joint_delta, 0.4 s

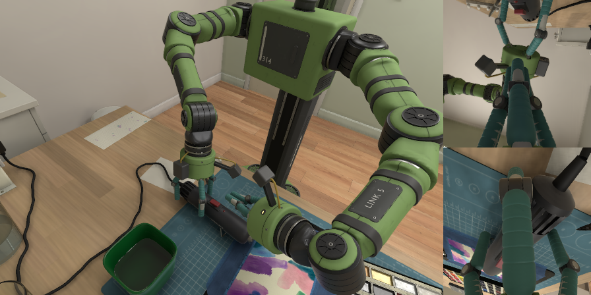R joints 94 -3 -116 66 -82 53 -83, 549 96 30, 20 19 -96, -44 -86 -26, 89. L joints 83 43 -103 49 -18 88 -77, 540 201 138, -16 -89 -43, 89 6 -45, 2. Torso joints 644. Camera 801 376 544, -58 -49 -65, -69 71 8

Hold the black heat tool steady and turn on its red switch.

R500500500500500500501464 L485487474537519441483498
